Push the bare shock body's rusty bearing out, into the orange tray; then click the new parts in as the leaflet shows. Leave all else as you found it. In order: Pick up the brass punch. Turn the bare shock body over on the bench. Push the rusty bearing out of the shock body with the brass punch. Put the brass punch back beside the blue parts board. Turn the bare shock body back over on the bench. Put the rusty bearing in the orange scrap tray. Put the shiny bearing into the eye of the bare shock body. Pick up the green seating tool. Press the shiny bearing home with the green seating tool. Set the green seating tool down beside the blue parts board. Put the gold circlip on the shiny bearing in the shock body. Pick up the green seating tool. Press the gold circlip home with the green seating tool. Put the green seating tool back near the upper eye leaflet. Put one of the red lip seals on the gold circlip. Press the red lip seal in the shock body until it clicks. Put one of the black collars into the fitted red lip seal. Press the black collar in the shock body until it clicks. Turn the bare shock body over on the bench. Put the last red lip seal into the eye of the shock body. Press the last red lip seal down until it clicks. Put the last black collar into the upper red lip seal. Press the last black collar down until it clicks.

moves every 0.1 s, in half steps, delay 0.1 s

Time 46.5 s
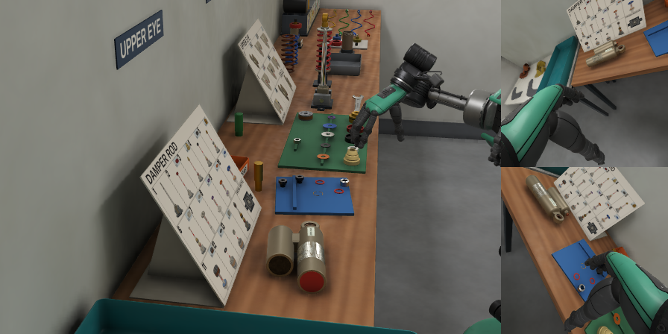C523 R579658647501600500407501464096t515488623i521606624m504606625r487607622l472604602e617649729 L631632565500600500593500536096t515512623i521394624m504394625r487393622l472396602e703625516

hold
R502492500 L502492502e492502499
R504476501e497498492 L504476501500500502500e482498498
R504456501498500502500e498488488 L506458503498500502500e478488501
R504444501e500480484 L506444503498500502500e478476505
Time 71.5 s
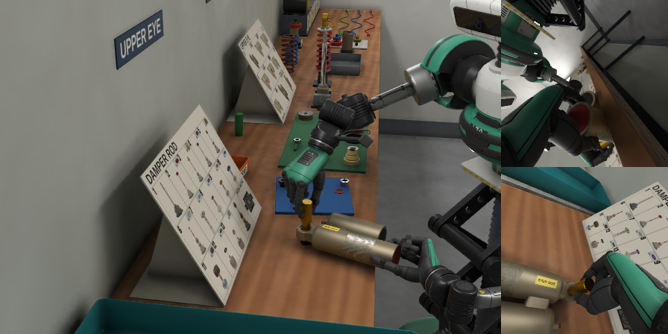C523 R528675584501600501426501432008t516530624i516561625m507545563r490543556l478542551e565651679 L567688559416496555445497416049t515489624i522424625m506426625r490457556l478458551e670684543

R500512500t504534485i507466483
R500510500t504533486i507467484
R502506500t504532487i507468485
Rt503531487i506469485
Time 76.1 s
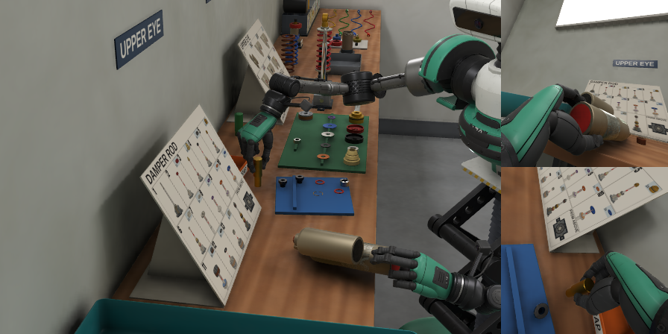C523 R502678653500600500424500436009t515529624i515562626m507545562r490543556l478542551e576649729 L563685543415518550548565559048t522490625i522425625m505429625r490457556l478458551e695685554

L502514504565494472500t496454486m501512496
L504516501563494476500
L504516501558496479500t497454486i499523494m501514496
L502516502548494484500
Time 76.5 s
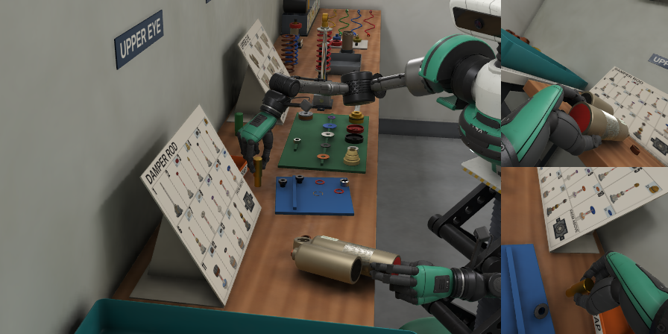C523 R502678653500600500424500436009t515529624i515562626m507545562r490543556l478542551e576649729 L564688543415511551552527581049t519489624i522424625m505427626r490457556l478458551e699683554

L502510504539494489500t497455486
L502506504527490492500
L502504504516488496500
L502504502506488499500t501456487m501517495
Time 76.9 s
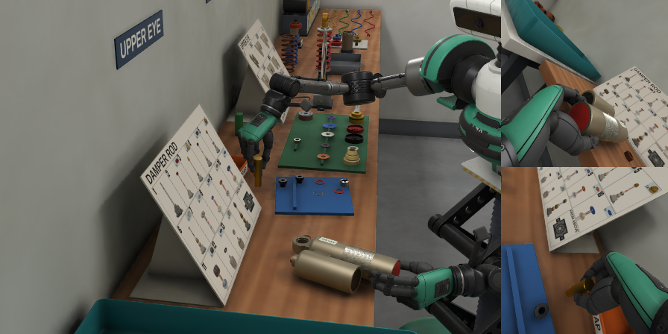C523 R502678653500600500423500436009t515529624i515562626m507545562r490543556l478542551e576649729 L564690544412504548548500588049t514488624i524424625m506425626r490457556l478458551e700684557

L502504500500490500500
hold
hold
hold
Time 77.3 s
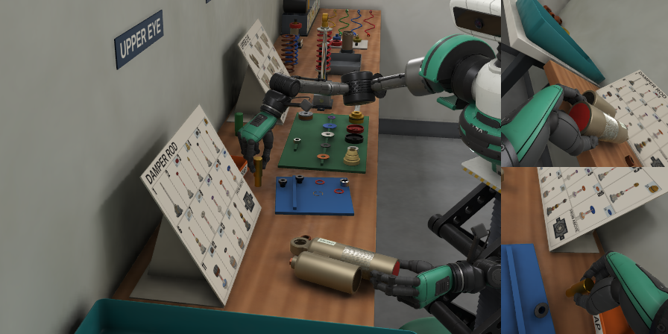C523 R502678653500600500423500436009t515529624i515562626m507545562r490543556l478542551e576649729 L564690544411504544544500590049t514488624i524424625m507425626r490457556l478458551e700686561

R502500500
R504506499498500502500
R504512499
R504514499498500502500
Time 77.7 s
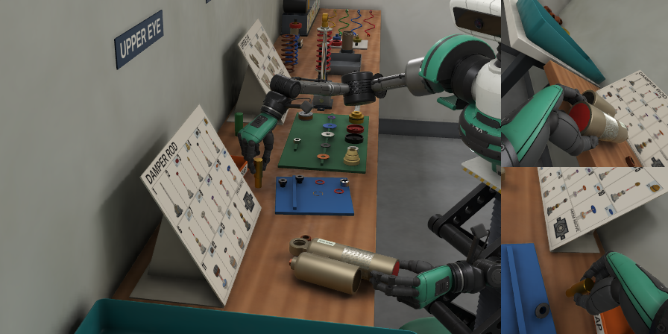C523 R502679653499600499423499436009t515529624i515562626m507545562r490543556l478542551e576649730 L564690544410504544544500590049t514488624i524424625m507425626r490457556l478458551e700686562

R502510500498500502500t500516495
R502506500
hold
hold
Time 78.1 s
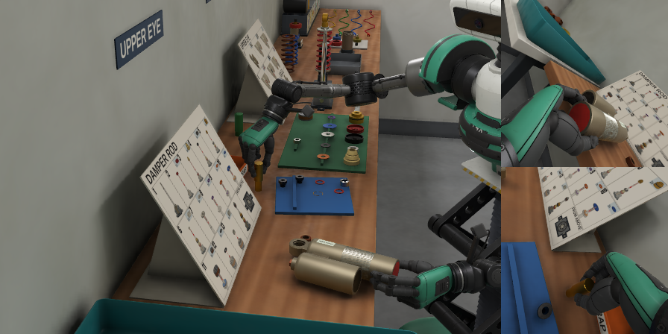C523 R502681653498600498424497436009t514529624i515562626m507545562r490543556l478542551e577650730 L564690543410504544544500590049t514488624i524424625m507425626r490457556l478458551e700687562

hold
R500502500t501508498i501491497
Rt501500500i500500501
Rt500499500i500501500
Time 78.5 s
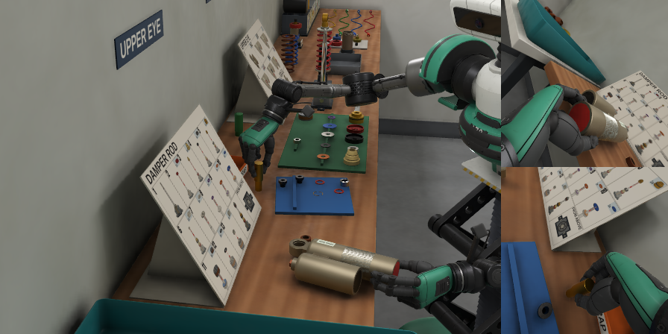C523 R502681653498600498423497436010t513528624i515562626m507545562r490543556l478542551e577650731 L564690543410504544544500590049t514488624i524424625m507425626r490457556l478458551e700687562

Rt500499500i500502500 Lt503457487i497525493m499518494
Rt500498500i500502499
Rt500498500i499503500
Rt501494500i500507500m500499504r500499502l500499501
